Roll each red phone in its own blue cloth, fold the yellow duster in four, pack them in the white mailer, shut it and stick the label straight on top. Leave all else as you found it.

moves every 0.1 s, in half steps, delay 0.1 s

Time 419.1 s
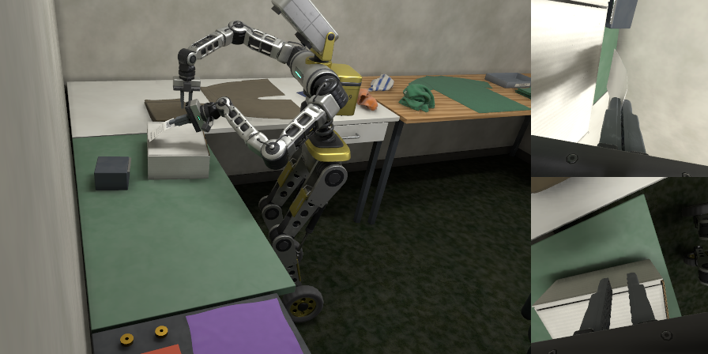C530 R438690702500600500597500522020e484616754 L434681638409541500459409490000e531676586

L523508542e499522532
L517512536e498514523
L513514530
L508514524
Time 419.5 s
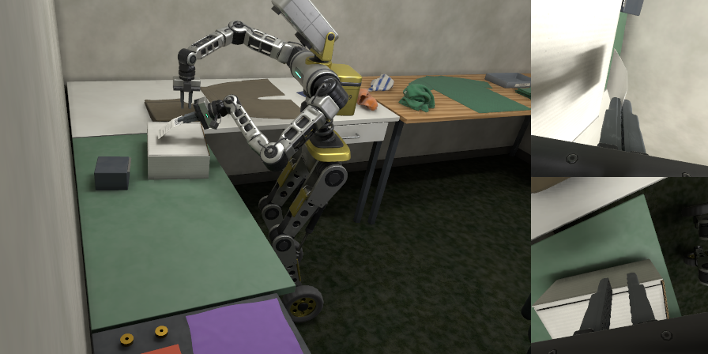C530 R438690702500600500597500522020e484617754 L440682647409541499459409490000e531682593

L507512522e504518525
L505508515e506520524
L503504510e507514517
L501502504
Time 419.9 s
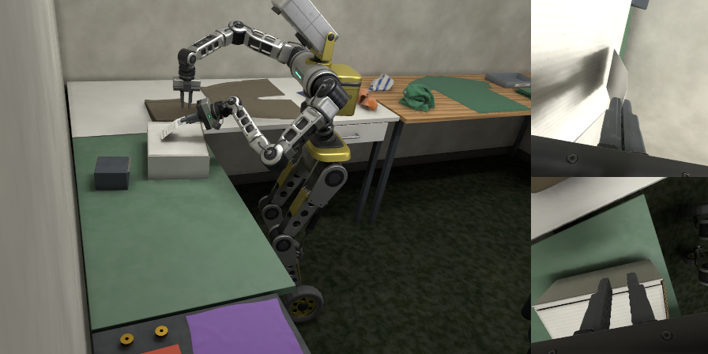C530 R438690702500600500597500522020e484617754 L441685652409541499459409490000e532686597

hold
hold
R499500497500496500500 L500504500
R496500494501492503500 L500508500
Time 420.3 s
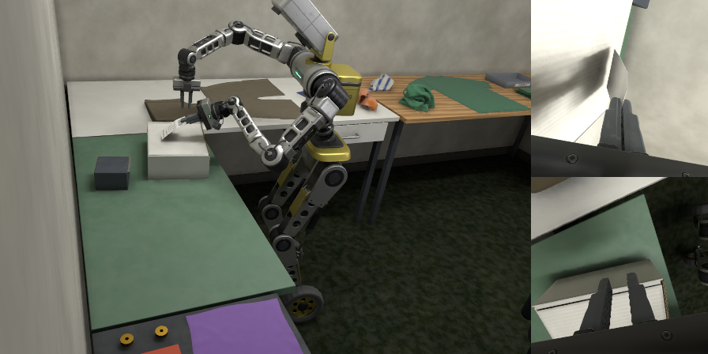C530 R438690702500600500597500522020e484616754 L441685653409541500459409490000e532686598

R493500489501484503500 L501512498
R492498482501476503503 L503514499
R488498479502470505500 L504514501
R487498478504468506500e495494473 L504512501
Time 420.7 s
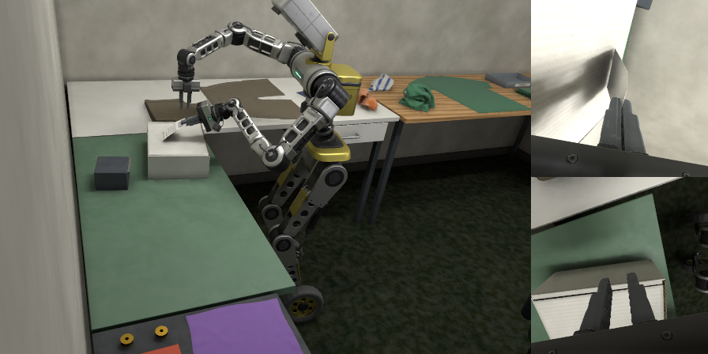C530 R437690699499600501594501534021e484617752 L442687652409541499459409490000e534687598

R485498476504466506500 L506510502
R486498474502464505500 L506510502
R485498476502464505500 L506510502
R485498476502466505500 L506510502
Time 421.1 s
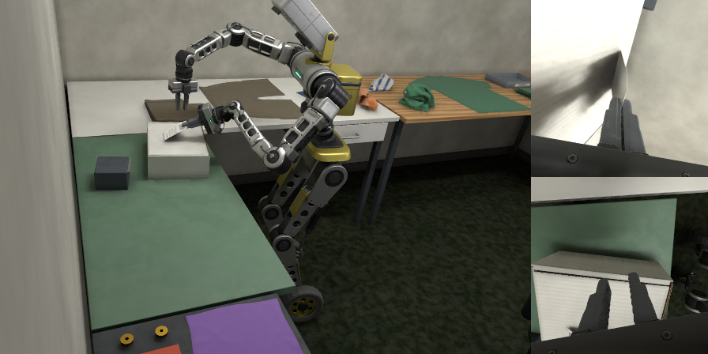C530 R434689694494600502582504557023e482617746 L443690653409541500459409490000e535688599

R485498476504466506503 L506510500
R486498474504464506500 L506510502e510512508
R486498474502466505500 L504512501
R487500472502466505500 L504512501
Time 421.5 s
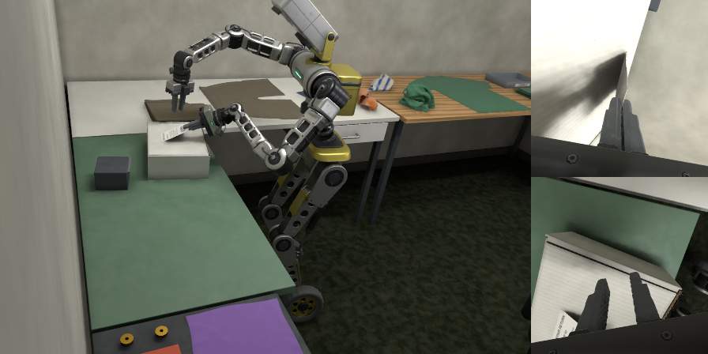C530 R431689688490599503564504577026e481618741 L444692653409541499459409490000e537690599

R488500468502464505500 L504512499
R490502462502464505500e498502470 L504512501
R489502458502466507500e496502463 L502510501
R490504452502466507503 L502508501
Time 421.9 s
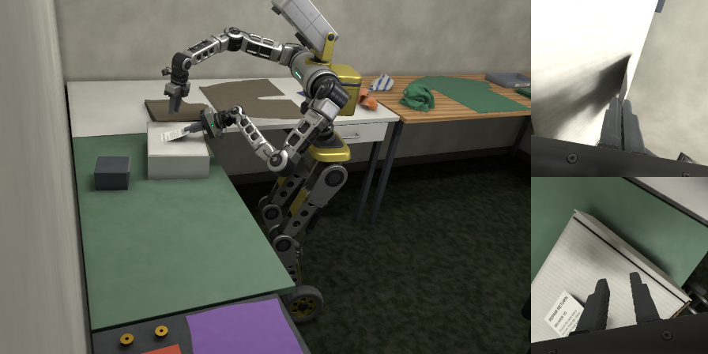C530 R428689681486599501541505591026e481620735 L445695653409541500459409490000e539691599

R491506448502466505500 L502508501
R493506449504466506500 L502508501e509510510
R492504450504464506500 L500508500
R491504448502464505500
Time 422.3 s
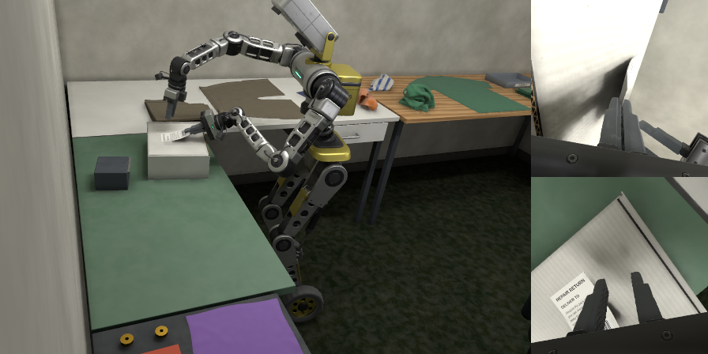C530 R426690671481598500516504599029e481622726 L445697654409541500459409490000e540692600

R491506448502466505500 L501502498
R492506450502468505500
R495506454502472505500
R496508458501476504500
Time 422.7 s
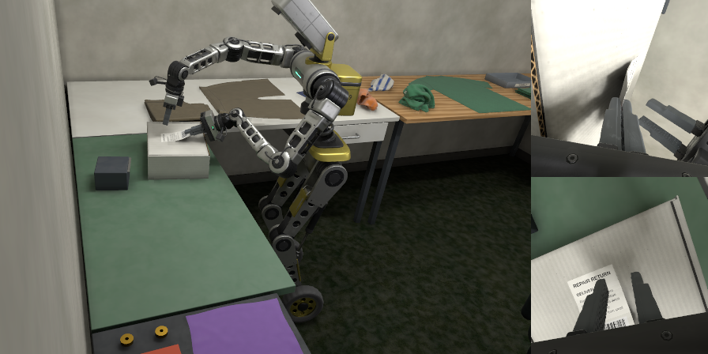C530 R424691659478598496490501599029e482626716 L445697653409541500459409490000e541693600

R499514468501484504500
R501514475501492503500
R503514480
R504514482
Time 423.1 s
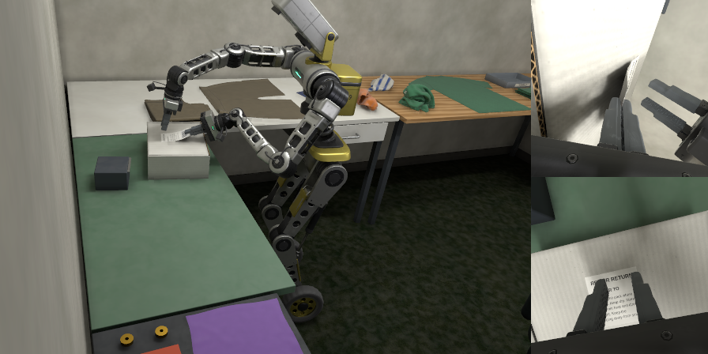C530 R424694652477597495477500597029e484630708 L445697653409541500459409490000e541693600

R501510490
R500506494
R499502497
hold
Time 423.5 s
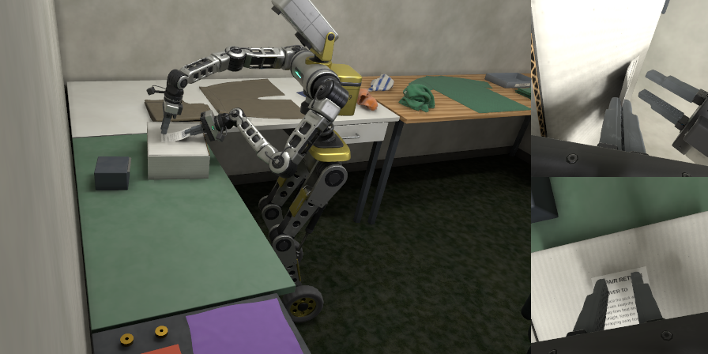C530 R424696649477597495477500597029e485632705 L445697653409541500459409490000e541693600

hold
R498508499
R496518499
R496522499
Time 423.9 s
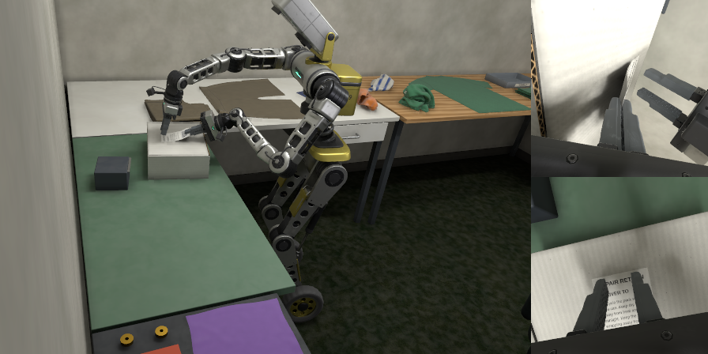C530 R424697649477597495477500597029e486633704 L445697653409541500459409490000e541693600

R496520499
R496514499
R496510499
R498508499
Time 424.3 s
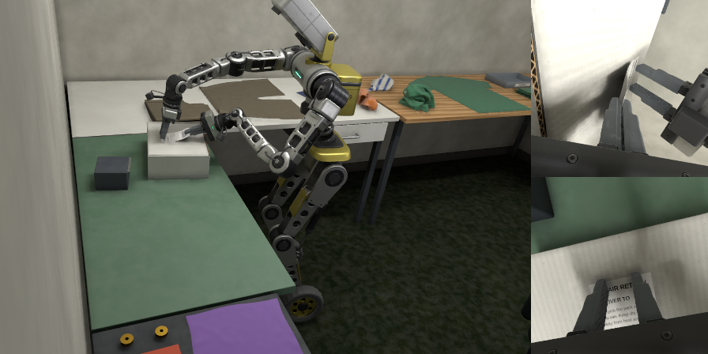C530 R423701649477597495477500597029e487636702 L445697653409541500459409490000e541693600

R500506500
R502506501
R506504502
R509504503
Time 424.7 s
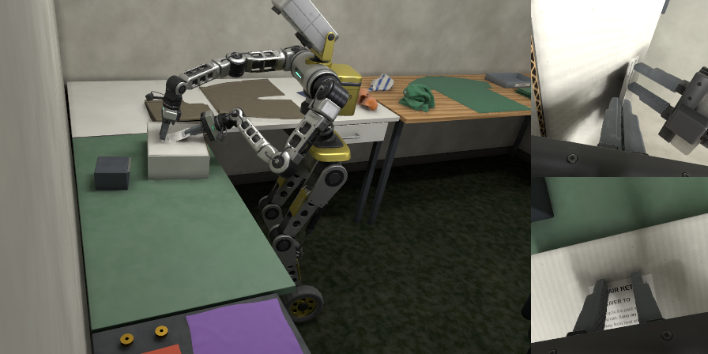C530 R423702649476597494477500597029e487637702 L445697653409541499459409490000e541693600

R509504503
hold
hold
Re502496501 L499500502
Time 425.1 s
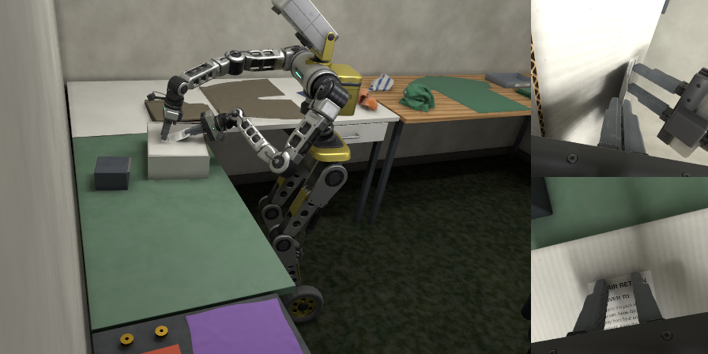C530 R424702649476597494477500597029e486636704 L445697653409541500459409490000e541693600

hold
hold
R502504501 L499500502500500500516
R502506501
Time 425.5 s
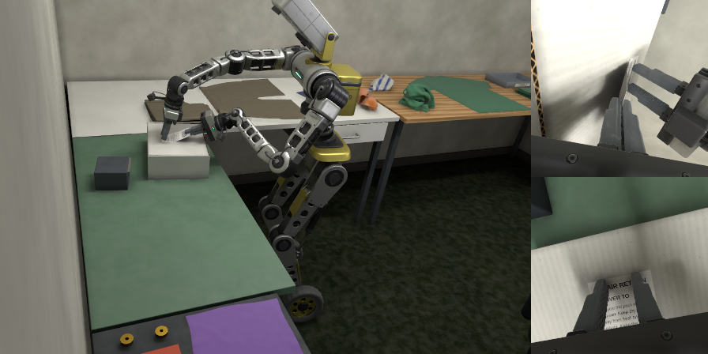C530 R424702649476597494477500597029e486635704 L445697653409541499459409490000e541693601

R500508500
R500510500 L501500498
L509496499
L518492502
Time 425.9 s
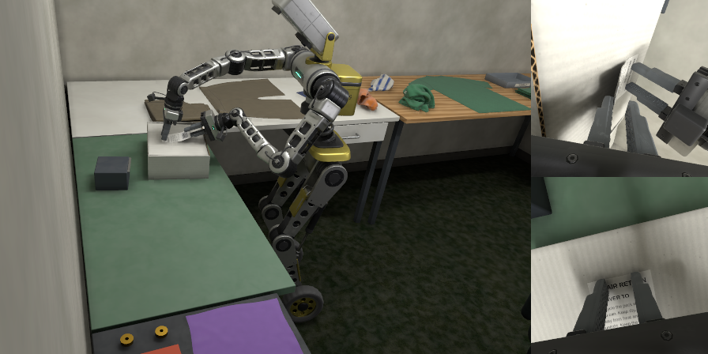C530 R424702649476597494477500597029e486635704 L446697654409541499459409490017e540693601

L525488507
L527488508
L527488508
L524488504
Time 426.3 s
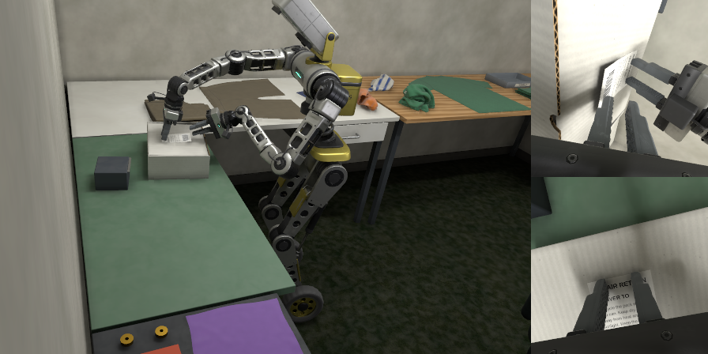C530 R424702649476597494477500597029e486635704 L451694655409541499459409490017e543694601

L516494503
hold
hold
L498500499
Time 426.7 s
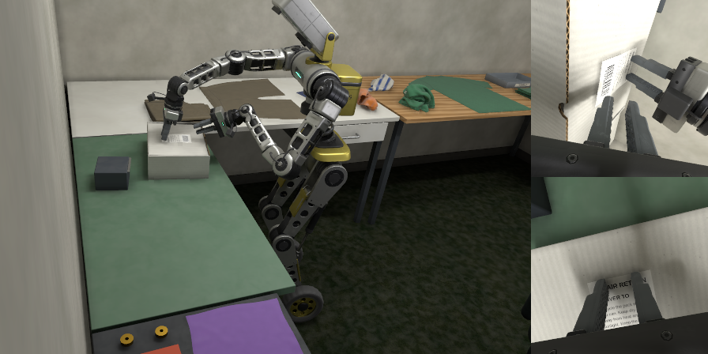C530 R424702649476597495477500597029e486635704 L454693656409541499459409490017e544695601

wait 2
R500500500 L506488489500500500504e498494489
R504494499 L515476476500500500508e502492475
R520488503 L522470455e512488460
R535488508 L527468437500500500504e523484447
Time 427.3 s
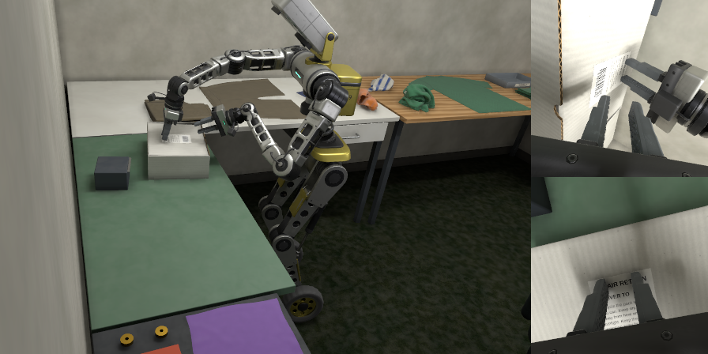C530 R425702649477597495477500597029e485635705 L456690652409541499459409490025e544694598

R542498513 L524474426e534480436
R542506513 L523484419500500500504e542476430
R529510508 L522488414e549470428
R512512502 L522488414500500500504e553462428
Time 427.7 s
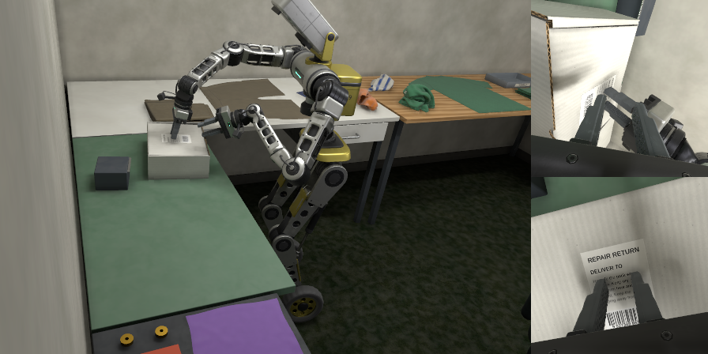C530 R434701652476597495477500597029e482629714 L462685635409541499459409490033e551690584

R503512499 L523488413e556454431
R500510500 L523488413500498500504e558446432
L522488414
L521490418
